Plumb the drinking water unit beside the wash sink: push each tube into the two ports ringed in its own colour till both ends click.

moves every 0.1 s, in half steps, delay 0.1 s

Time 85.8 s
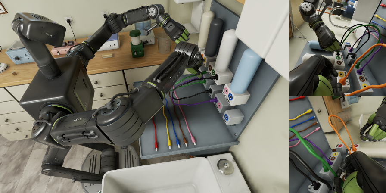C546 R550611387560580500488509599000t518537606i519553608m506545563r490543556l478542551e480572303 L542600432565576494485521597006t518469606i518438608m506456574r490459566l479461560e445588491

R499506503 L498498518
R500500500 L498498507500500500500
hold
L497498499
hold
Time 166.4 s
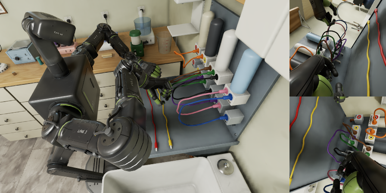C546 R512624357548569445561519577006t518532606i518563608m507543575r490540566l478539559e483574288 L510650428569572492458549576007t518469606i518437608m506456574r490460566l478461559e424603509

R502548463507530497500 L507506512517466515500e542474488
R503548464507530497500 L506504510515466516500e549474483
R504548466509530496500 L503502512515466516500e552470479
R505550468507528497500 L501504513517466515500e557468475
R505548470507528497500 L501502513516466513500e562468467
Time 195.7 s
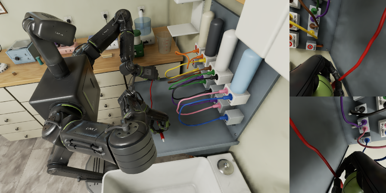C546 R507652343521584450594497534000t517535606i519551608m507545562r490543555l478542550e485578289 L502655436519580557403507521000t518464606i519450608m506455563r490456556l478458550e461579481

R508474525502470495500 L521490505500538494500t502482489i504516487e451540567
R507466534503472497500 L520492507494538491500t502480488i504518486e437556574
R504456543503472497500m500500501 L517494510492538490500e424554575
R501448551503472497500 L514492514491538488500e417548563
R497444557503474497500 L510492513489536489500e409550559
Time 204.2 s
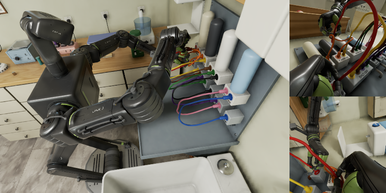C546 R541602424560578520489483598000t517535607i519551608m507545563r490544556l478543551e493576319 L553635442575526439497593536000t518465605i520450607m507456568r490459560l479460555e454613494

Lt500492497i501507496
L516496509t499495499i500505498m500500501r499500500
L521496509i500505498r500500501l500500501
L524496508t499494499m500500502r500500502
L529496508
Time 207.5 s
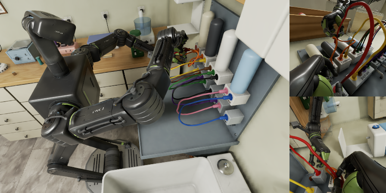C546 R536602423560578520489483598000t517535607i519551608m507545563r490544556l478543551e491574316 L548633446576527440496593537007t518469606i518437608m506457573r490460564l478460559e446611499

R438492494 L471512546r500500502l501501501
R447494495 L483522545501500502500
R462494496e490482495 L496522538
R475496497 L499516526499500503500
R484496498 L500510515
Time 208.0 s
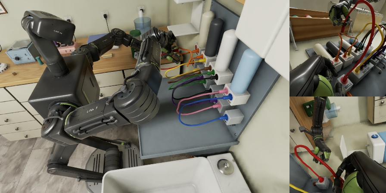C546 R524601423560578520489483598000t517535607i519551608m507545563r490544556l478543551e488568313 L544638458575527440495593536006t518469606i518438608m506457574r490460566l479461560e443612501

R490496497 L500504506
hold
hold
hold
hold
hold
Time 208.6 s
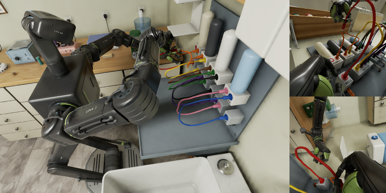C546 R523600423560578520489483598000t517535607i519551608m507545563r490544556l478543551e488568313 L544639459575527440495593536006t518469606i518438608m506457574r490460566l479461560e444613501

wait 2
R490494502498500501500
R481492507496500500500
R475492525490500497500 L499498498
R476496544484498498500
R492508568478498498500
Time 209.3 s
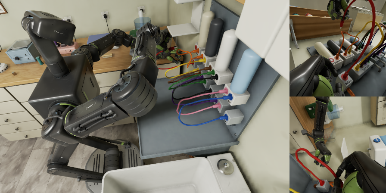C546 R519600428560578515489490599000t517535607i519551608m507545563r490544556l478543551e487565321 L544639459575527440495593536006t518469606i518438608m506457574r490460566l479461560e444613501

R514518580475500497500
R545530566477500496500t501512494i502490493l501499500e504538608
R570536537480500497500t502514493i503488492
R579534514484498498500t502515491i503486490
R572526504488498496500t502517490i503485489
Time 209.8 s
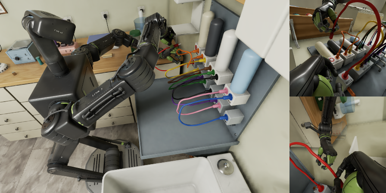C546 R534609443561579498487513598000t517535607i519551608m507545563r490544556l478542551e487574347 L544639459575528440495593536006t518469606i518438608m506457574r490460566l479461560e444613501

R558520499490500497500t503519488i504483487e499546546
R543516496493500498500t503521487i504482486e498538537
R528510495497500497500t503519488i504483487e498524522
R517504495t502514492i503487491m500500499
Rt501510495i502490494r500500499l500501499
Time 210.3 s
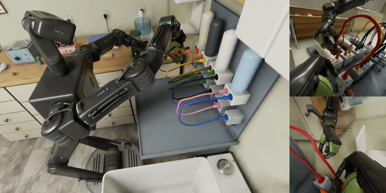C546 R544613443562578494488517598000t517535607i519551608m507545562r490544556l478542551e487582354 L544639459575527440495593536006t518469606i518438608m506457574r490460566l479461560e444613501

hold
hold
Rl500500501
R499498498r500500501
R504504499
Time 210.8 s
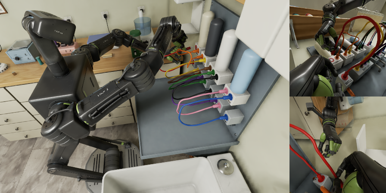C546 R544612442563578494488517598000t517535607i519551608m507545562r490544555l478542551e487582354 L544639459575527440495593536006t518469606i518438608m506457574r490460566l479461560e444613501

R507510502m500500501
R510510503
R509506501
R506502498 L497496497
hold
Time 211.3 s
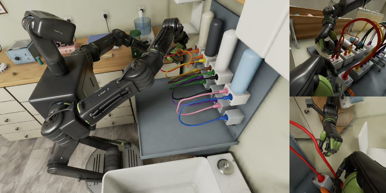C546 R547615444563578494488517598000t517535607i519551608m507545563r490544556l478542551e487584357 L544639459575527440495593536006t518469606i518438608m506457574r490460566l479461560e444613501

R497496497
hold
hold
R499498498
R506500498
R512500497
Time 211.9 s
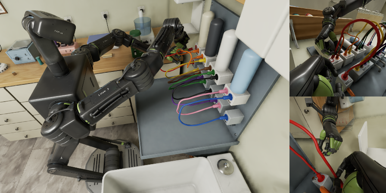C546 R547615444563578494488517598000t517535607i519551608m507545563r490544556l478542551e486584358 L544639459575527440495593536006t518469606i518438608m506457574r490460566l479461560e444613501

R514498499
R509498496
R507496495t501512494i502490493
R508492493t502514492i503488491
R507486491t502515491i503486490
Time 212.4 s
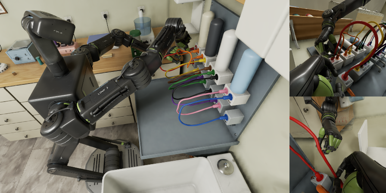C546 R549615445562578495487517598000t517535607i519551608m507545563r490544556l478542551e485585362 L544639459575527440495593536006t518469606i518438608m506457574r490460566l479461560e444613501

R507482491t502517490i503485489
R507484491499500498500t503519489i504483488
R508488493500500494500t503521488i504482487
R510494494499500487500
R512500493500500485500i504482486
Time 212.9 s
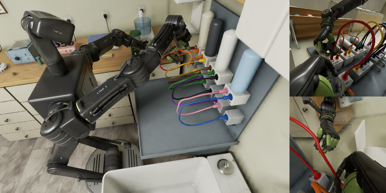C546 R550612444564576494488518598000t517535606i519551608m507545563r490544556l478542551e484584362 L544639459575527440495593536006t518469606i518438608m506457574r490460566l479461560e444613501

R517502489500498485500
R530502488
R541500488
R545500489501502497500i504482487
R542502488t502521489
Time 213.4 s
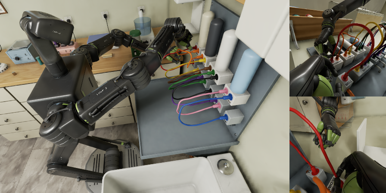C546 R553612444569572495487519597000t518535605i520550606m507545563r490544556l478542551e484586363 L543638458575527440495593536006t518469606i518438608m506457574r490460566l479461560e444613501

R542502488i504483489
R540502486
R528500489
R512500491
R497500493e514482469
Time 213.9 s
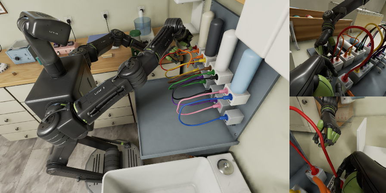C546 R553612444570571495488518598000t518535605i520550606m507545563r490544556l478542551e485586361 L543638458575527440495593536006t518469606i518438608m506457574r490460566l479461560e445613500

R487500494
R487500494
R490498495i504482487
hold
R492498497i504482486
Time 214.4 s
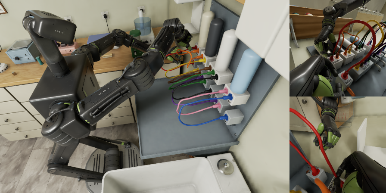C546 R552612444571571495489518598000t518536607i519551608m507545563r490544556l478542551e487583357 L544639459575527440495593536006t518469606i518438608m506457574r490460566l479461560e444613501

Rt503521487
Rt503519488i504483487r500499500l501499500
R490498497t502511493i502493493m499499504r500499502l500499501
Rt500501498i499506498m499498508r500499505l501498504
R490498497t500496499i499511499m500499506r500498506l501498505
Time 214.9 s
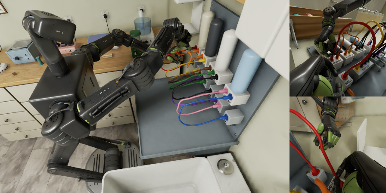C546 R552612444571571495489518598000t518536607i519552607m506544567r490542558l478541552e487583357 L544639459575527440495593536006t518469606i518438608m506457574r490460566l479461560e444613501

R484498498t500495500i499512501 L492496497
R482494498t501496500m500500502r500500502 L483496496
R480486497t500498500i499502501m500500505r500500502l500500502 L470494495
R468478495t500499500i500499500 L452494493
R453462495t500501500r500500502l500500502 L434492490
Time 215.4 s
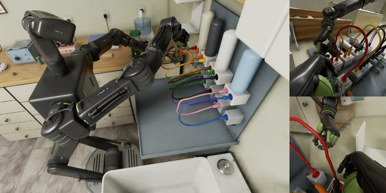C546 R545609444571571495489518598008t517530606i518563608m507544574r490541564l478540557e487580354 L536638458575527440495593536006t518469606i518438608m506457574r490460566l479461560e438612504

R438444494r500500502l500500502 L418490487e435488526
R424436493 L407488487e428486524
R412446490r500499501e482448477 L402490487
R405460482501500502500r500499501e486450469 L407490487
R401476472e487456462 L413490487
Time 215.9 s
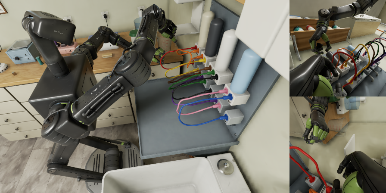C546 R523596441571571495489518598006t518532606i518562608m507544574r490540566l478540559e484567347 L512636455576527441495593536006t518469606i518438608m506457574r490460566l479461560e416609510

R401486466e486460460 L419492487
R401492462e485462463 L424492487
R405494460e484466465 L434492490
R414496461e485470472 L443494492
R429496466e485476478 L454494492
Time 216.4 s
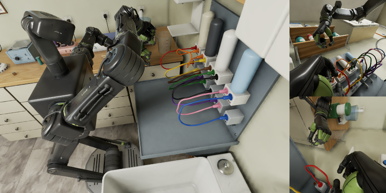C546 R498594431571570495489518598006t518532606i518562608m507544574r490540566l478540559e480557335 L493635452575528441495593537006t518469606i518438608m506457574r490460566l479461560e397609510

R444496473 L465494494
R459500477 L474496495
R473498485 L483496496
R484498491 L490498497
R491498495 L497498497
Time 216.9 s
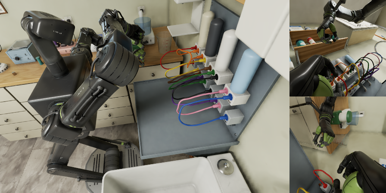C546 R490594427571571495489518598006t518532606i518562608m507544574r490540566l478540559e478554332 L488634452575528440495593537006t518469606i518438608m506457574r490460566l479461560e391609509

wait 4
L499498498
hold
L499500498
hold
L499498498
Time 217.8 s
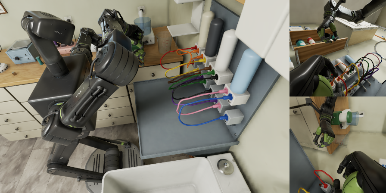C546 R490594427570571495489518598006t518532606i518562608m507544574r490540566l478540559e478554332 L489634452575528440495593537006t518469606i518438608m506457574r490460566l479461560e391609509

hold
hold
hold
hold
hold
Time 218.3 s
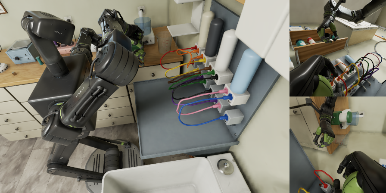C546 R490594427570571495489518598006t518532606i518562608m507544574r490540566l478540559e478554332 L489634452575528440495593537006t518469606i518438608m506457574r490460566l479461560e391609509

hold
hold
hold
hold
hold
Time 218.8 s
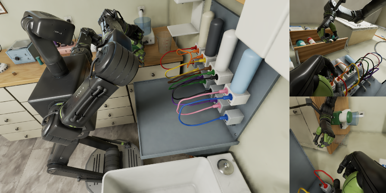C546 R490594427570571495489518598006t518532606i518562608m507544574r490540566l478540559e478554332 L489634452575528440495593537006t518469606i518438608m506457574r490460566l479461560e391609509

done
